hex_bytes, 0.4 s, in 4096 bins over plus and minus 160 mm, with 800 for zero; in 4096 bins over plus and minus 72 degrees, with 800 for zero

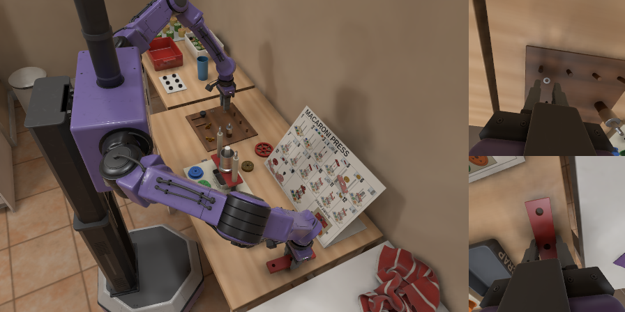R 236 1020 484, 0 100 0, 35 0 -94, 36. L 4 995 1228, 0 100 0, 43 0 -90, 26. Base. Camera 1825, 4 74 67, 100 -5 0

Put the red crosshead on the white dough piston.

76B4F646B80180364CBA3800800800800800800B8E800800800
